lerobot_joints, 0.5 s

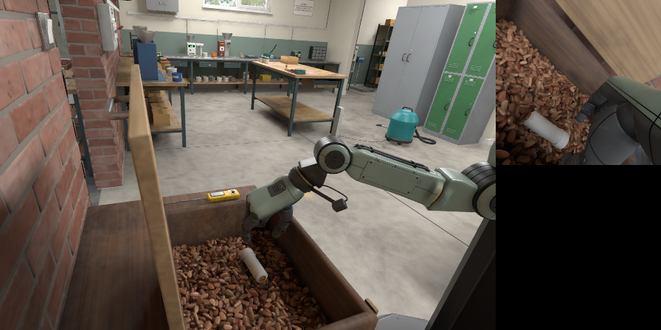R joints 28 7 97 6 -64 -28, 583 -241 113, 1 -22 -98, 100 -9 3, 36, tips 19 18 148, 21 94 151, 8 53 89, -14 48 79. Torso joints 690. Camera 834 250 568, -34 -83 -43, -94 35 6
{"j1.pos": 28.0, "j2.pos": 6.9, "j3.pos": 96.7, "j4.pos": 5.6, "j5.pos": -63.6, "j6.pos": -27.7, "grip.pos": 31, "thumb_x.pos": 18.5, "thumb_y.pos": 18.4, "thumb_z.pos": 147.6, "index_x.pos": 20.7, "index_y.pos": 93.5, "index_z.pos": 150.8, "middle_x.pos": 8.2, "middle_y.pos": 53.0, "middle_z.pos": 89.2, "ring_x.pos": -13.6, "ring_y.pos": 48.4, "ring_z.pos": 79.4, "t1.pos": 689.8}

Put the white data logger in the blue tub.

{"j1.pos": 27.1, "j2.pos": 9.7, "j3.pos": 96.3, "j4.pos": 12.9, "j5.pos": -70.3, "j6.pos": -33.2, "grip.pos": 30, "thumb_x.pos": 19.6, "thumb_y.pos": 19.6, "thumb_z.pos": 148.9, "index_x.pos": 19.5, "index_y.pos": 92.6, "index_z.pos": 150.6, "middle_x.pos": 8.2, "middle_y.pos": 53.0, "middle_z.pos": 89.6, "ring_x.pos": -13.7, "ring_y.pos": 48.6, "ring_z.pos": 79.0, "t1.pos": 689.8}
